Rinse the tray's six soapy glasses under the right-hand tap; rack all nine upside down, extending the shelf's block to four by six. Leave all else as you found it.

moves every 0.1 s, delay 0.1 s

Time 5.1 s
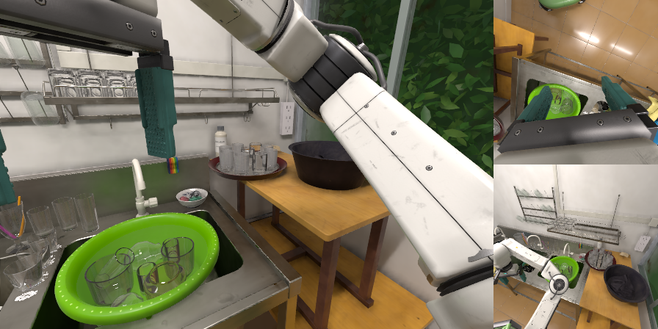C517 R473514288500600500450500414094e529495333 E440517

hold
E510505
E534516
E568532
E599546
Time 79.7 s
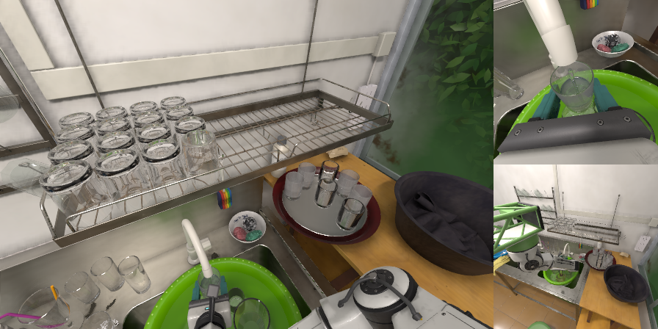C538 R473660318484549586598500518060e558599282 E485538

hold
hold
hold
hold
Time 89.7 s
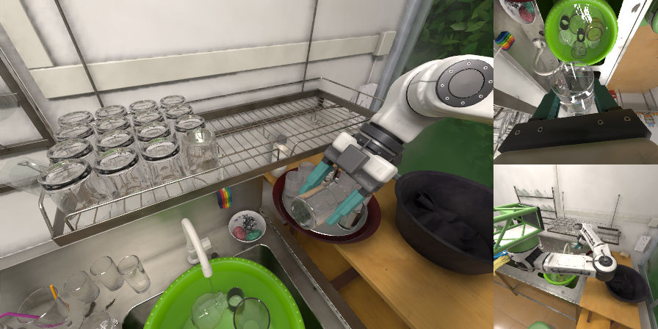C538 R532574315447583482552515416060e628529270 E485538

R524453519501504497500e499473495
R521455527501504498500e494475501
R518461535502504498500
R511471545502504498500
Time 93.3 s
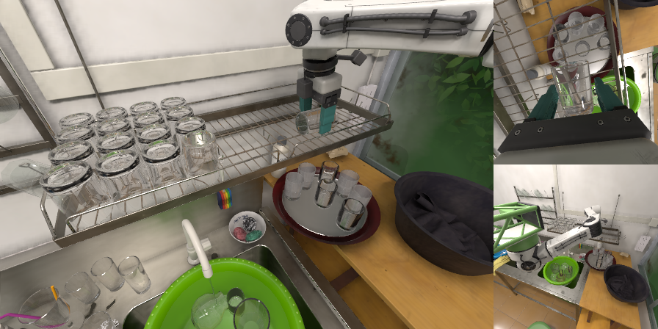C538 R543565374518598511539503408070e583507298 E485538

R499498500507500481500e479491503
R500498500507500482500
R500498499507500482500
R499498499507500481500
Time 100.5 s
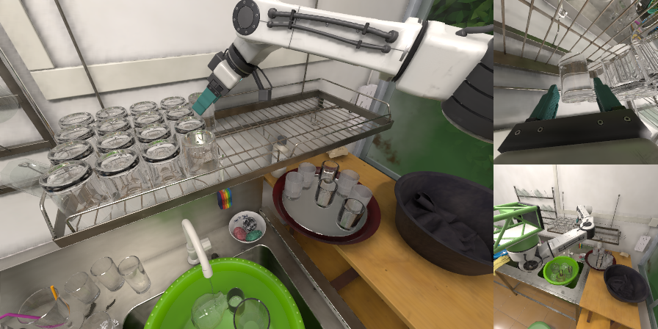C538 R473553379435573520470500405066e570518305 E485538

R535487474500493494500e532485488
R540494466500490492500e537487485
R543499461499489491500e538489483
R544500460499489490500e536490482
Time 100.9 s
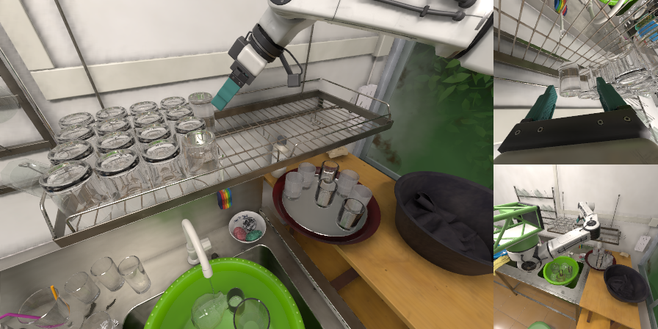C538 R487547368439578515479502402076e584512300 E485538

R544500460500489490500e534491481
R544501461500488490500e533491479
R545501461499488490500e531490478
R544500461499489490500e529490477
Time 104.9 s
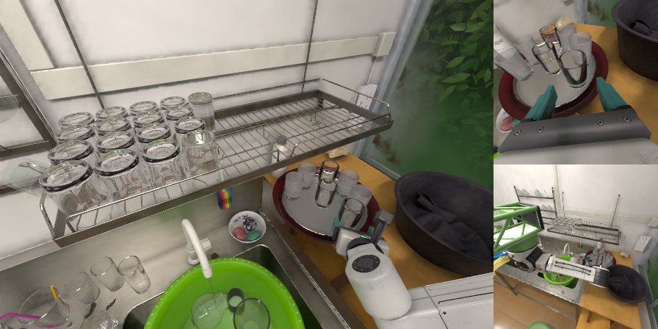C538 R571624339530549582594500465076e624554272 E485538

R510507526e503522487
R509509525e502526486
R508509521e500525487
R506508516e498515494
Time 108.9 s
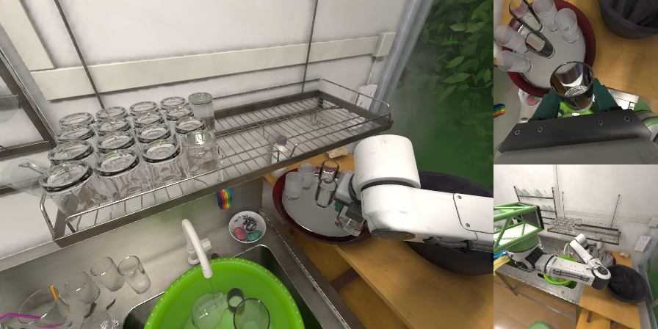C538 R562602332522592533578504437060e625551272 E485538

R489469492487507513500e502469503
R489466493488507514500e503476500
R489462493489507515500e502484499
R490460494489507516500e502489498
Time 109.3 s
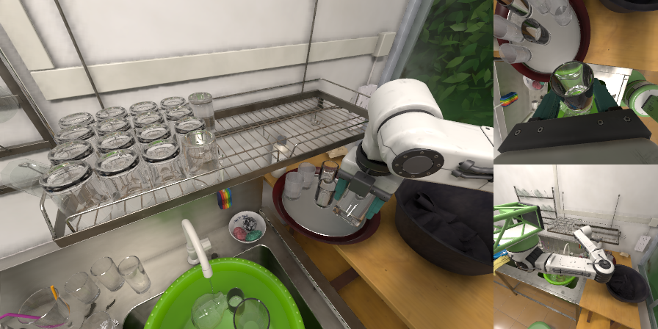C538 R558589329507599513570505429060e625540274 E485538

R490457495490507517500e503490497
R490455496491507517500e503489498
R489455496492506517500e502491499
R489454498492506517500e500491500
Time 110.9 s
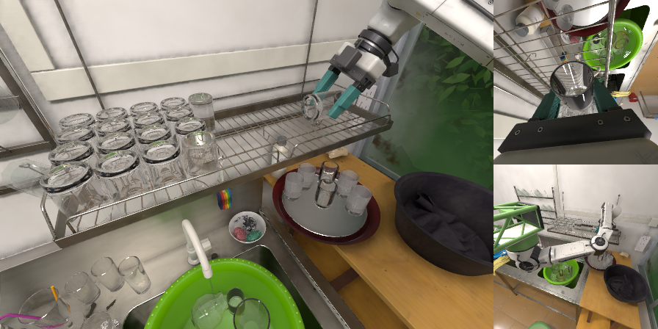C538 R543554370449586494539517409060e598529296 E485538

R500523504
R500517501500500499510
R500508500
hold
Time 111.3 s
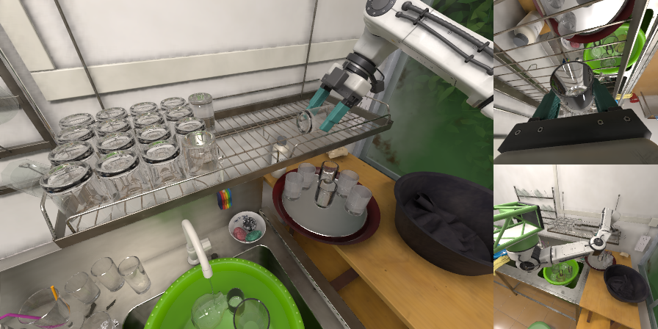C538 R542564374451587493538514409060e595534298 E485538

hold
R500500499
hold
hold
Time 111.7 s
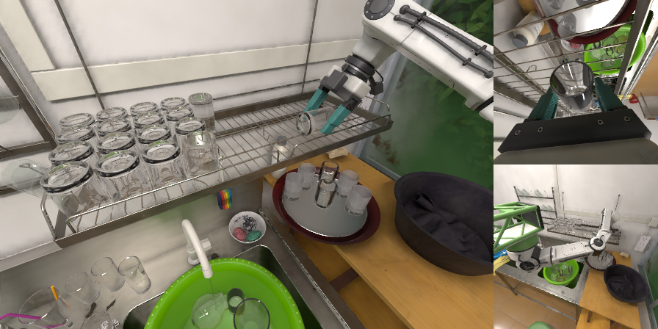C538 R542565374451587493538514409070e595534298 E485538

hold
hold
R500500500501501495500e500493500
R500500500502501489500
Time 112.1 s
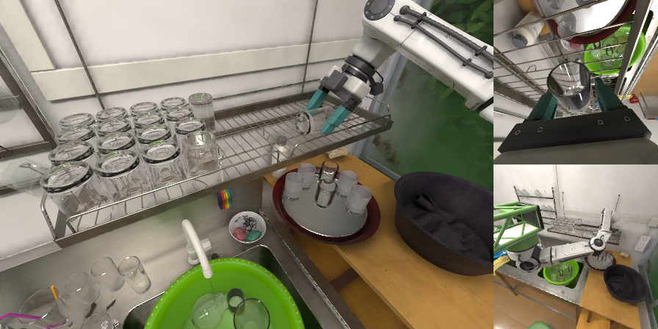C538 R542565374451587493538514409070e595535298 E485538

R500500499503502484500
R500500499504502482500
R501500500505502481500
R500500500505502481500e493484501
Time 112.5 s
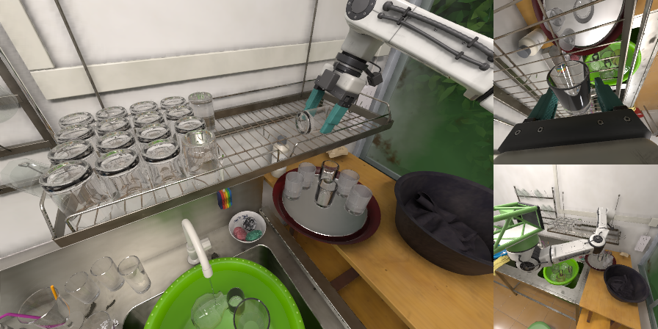C538 R542565374469595497539510408070e594529298 E485538

R500500500505501481500
R500500499505501481500
R500499500505501481500
R500499500505501481500
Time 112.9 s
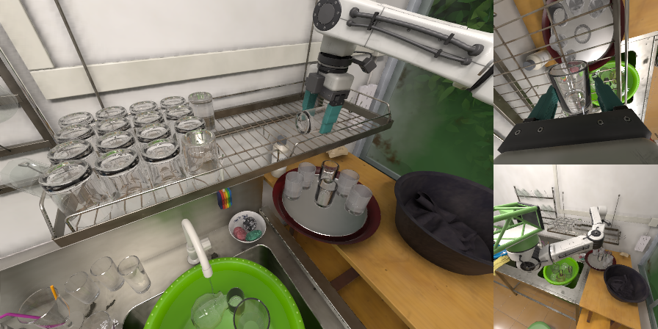C538 R543565374497600505539506408070e590523299 E485538

R500499499506501480500
R500499499506501481500e486488503
R500498500506500481500e483479502
R500498500506500481500e482479501
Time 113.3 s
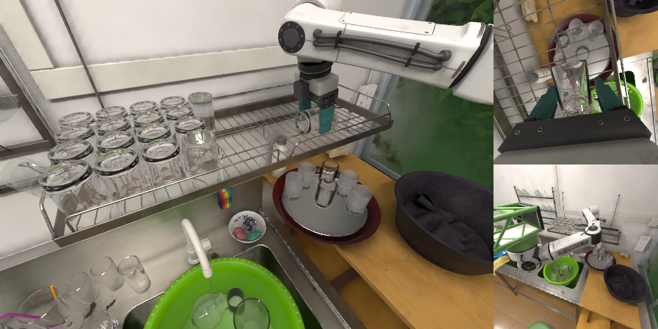C538 R543565374525596513539503408070e584519301 E485538

R499498499507500481500
R500497500507501482500
R500497500507500482500
R499497499507500482500e481495503
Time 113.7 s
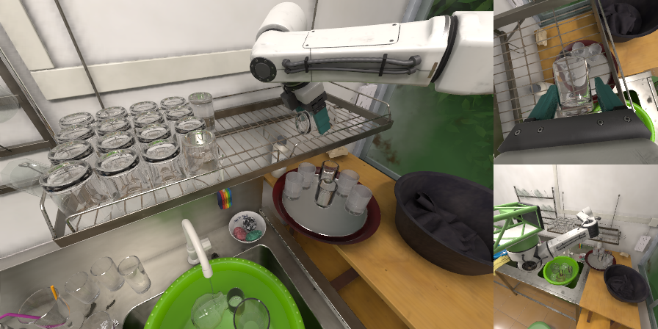C538 R543564374550584522539501408070e576513302 E485538

R499498499506500484500e480491502
R499497499505500488500e482487500
R500498500503500493500
R500499500
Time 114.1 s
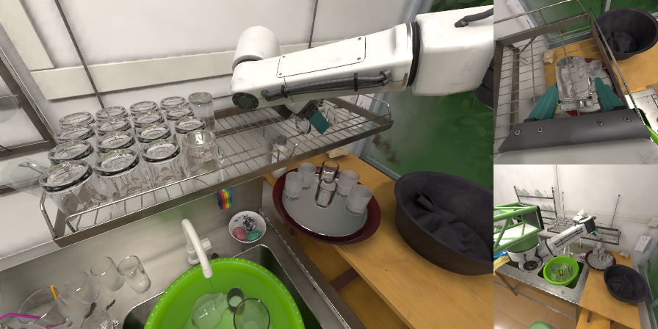C538 R542563373567568528539500408070e569510303 E485538

hold
R500500499499500501460
R500500499499500501460
R500500500500500500460
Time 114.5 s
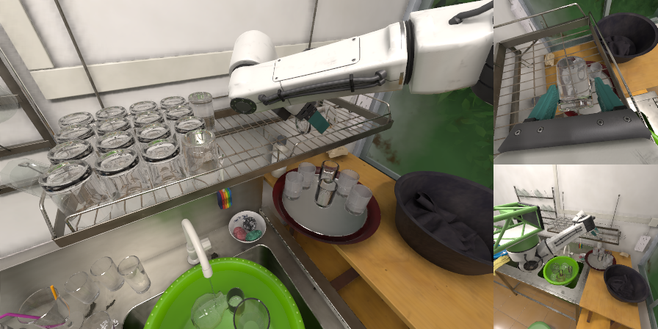C538 R542563373569567529539500408070e568509303 E485538

hold
R500499500500500500460
R501499499500500500490
R500499499500500500490
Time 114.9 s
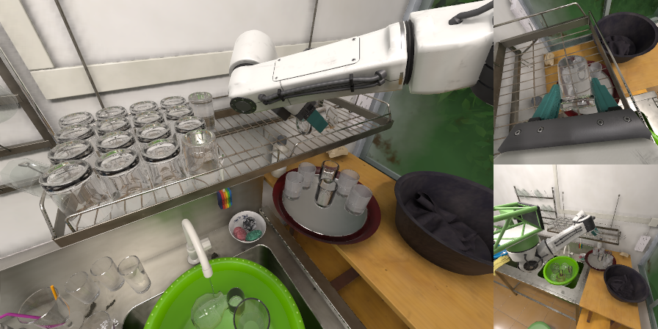C538 R542563374568567529539500408059e568509303 E485538

R500499500500500500490
hold
hold
hold
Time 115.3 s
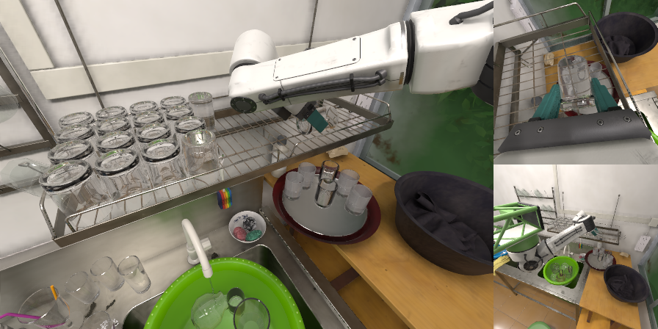C538 R542563374568567529539500408059e568509303 E485538

hold
hold
hold
R499495498498502505500
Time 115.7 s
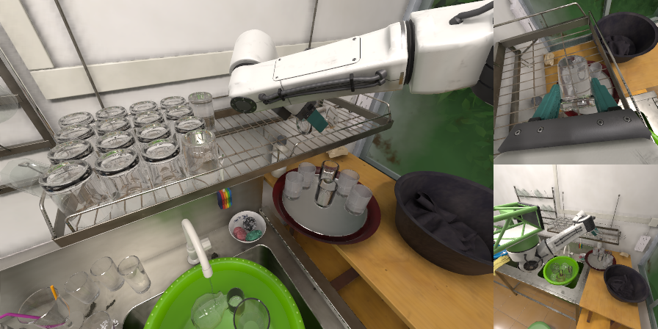C538 R542563374568567529539500408059e568509303 E485538

R499490497497503510500
R499485497495504514500
R497483497494505516500e508490495
R494483497495506517500
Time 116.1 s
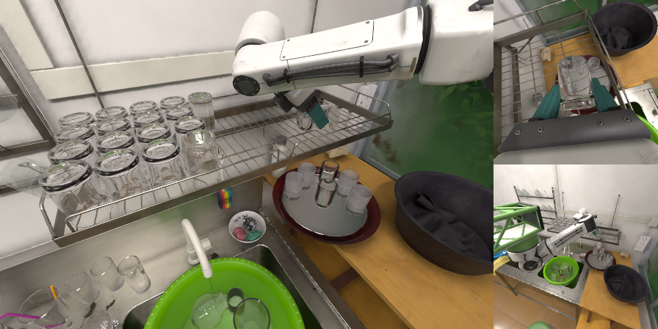C538 R542560373561576523535500406059e570508302 E485538

R492484497495506518500
R490488497496506518500
R488490498496506518500
R486492498497506517500
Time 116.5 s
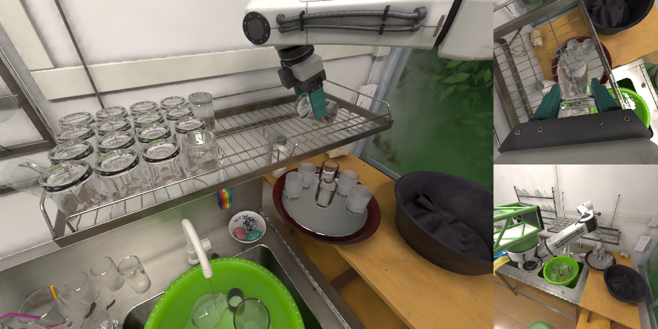C538 R539554372540591513527502404059e573505301 E485538

R484494499497507517500
R482495499498507518500e504501500
R481495499498507518500
R482494499498507518500
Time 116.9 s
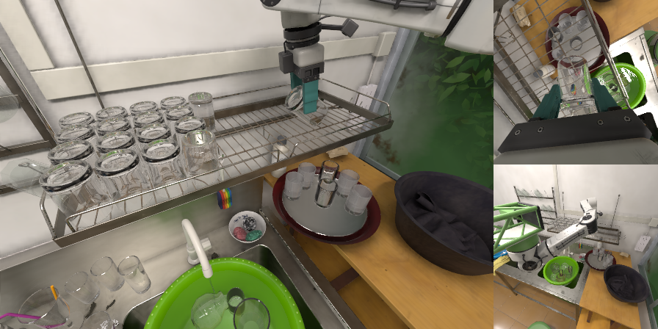C538 R532551371516598506517503401059e575507301 E485538

R482495499498507518500
R481495499498507517500
R479495498498507517500
R475497498499508518500e511508499
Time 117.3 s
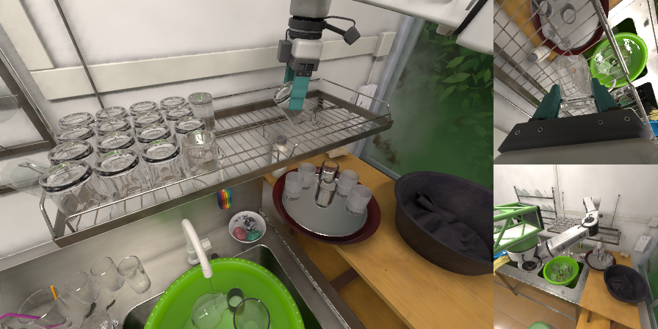C538 R524549371491600502506503400059e578509301 E485538

R472499498500508518500e512509499
R467501496500508518500e511512500
R463502495501508517500
R460505495502509517500
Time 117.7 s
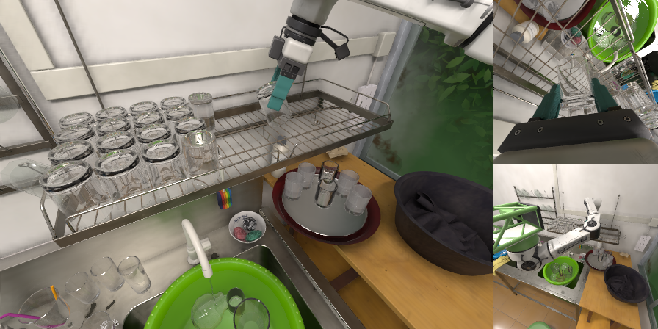C538 R512549370466594504493502400059e582513300 E485538

R456506494502509517500e508520501
R453508493502510517500e505520502
R454509493503509516500e505520501
R461508494503508514500e501518503
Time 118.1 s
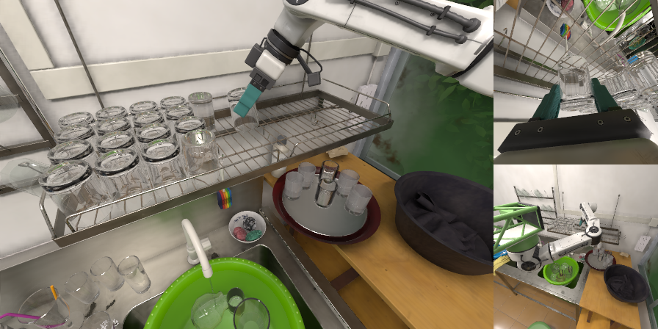C538 R494552368446583512479501402059e585521301 E485538

R470505496502506511500e501514501
R483503497501503506500
hold
hold
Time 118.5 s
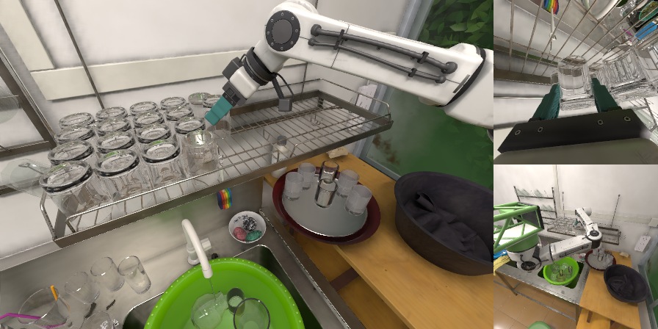C538 R481555366435573520471500404059e585527302 E485538

R500499500
R500499500
hold
R498501500
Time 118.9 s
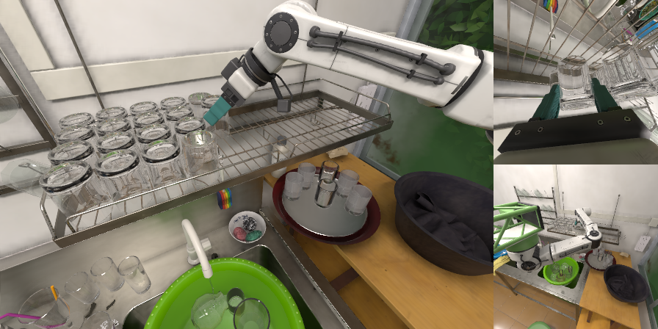C538 R480555366435573520471500404059e585527302 E485538

R494504500
R492507500
R493506500
R495504500500501500510
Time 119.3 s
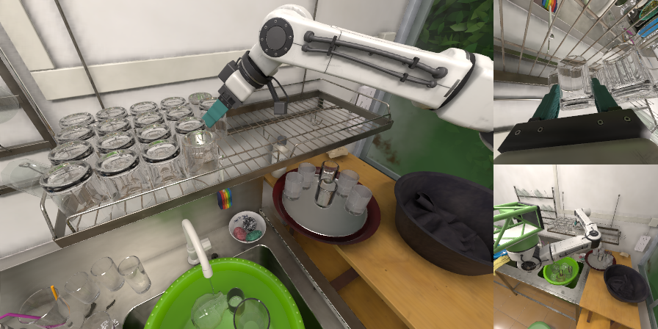C538 R478556366435573520471500404059e584528302 E485538

R498501500500501500507
hold
hold
hold
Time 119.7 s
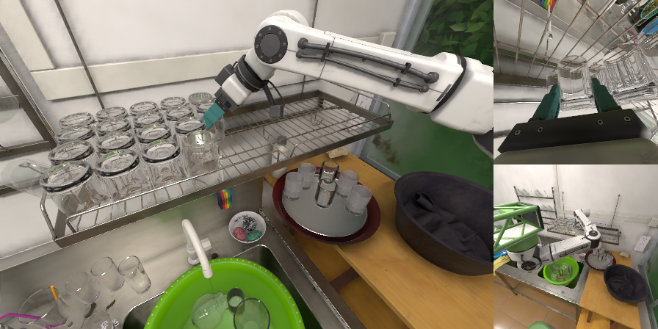C538 R477558366435573520470500405059e583529303 E485538

hold
hold
hold
hold
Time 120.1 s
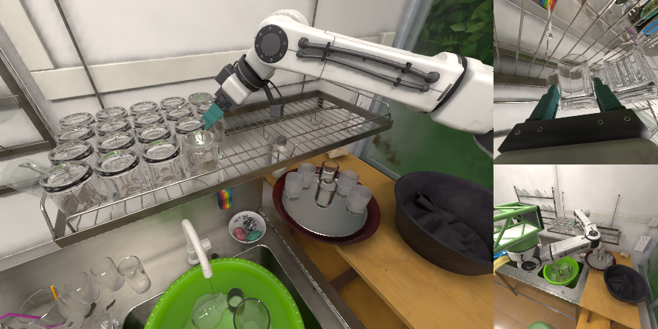C538 R477557366435573520470500405066e583529303 E485538

R508488497
R516477494500499500510
R525474489500498499500e520486491
R530479483500495496500e522483489
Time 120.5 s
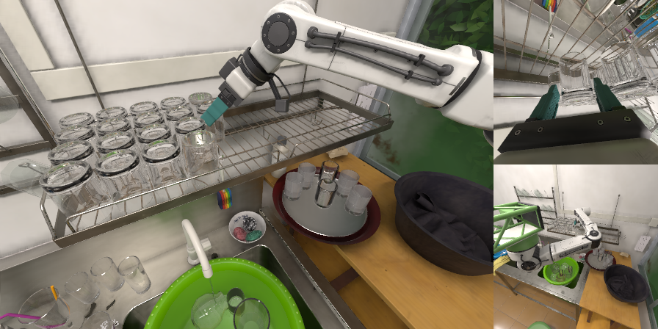C538 R480553365435573520470500404066e585527302 E485538

R537486475500492493500
R543494468500489490500
R547499465500487489500e531491482
R547501464499486488500e529490481
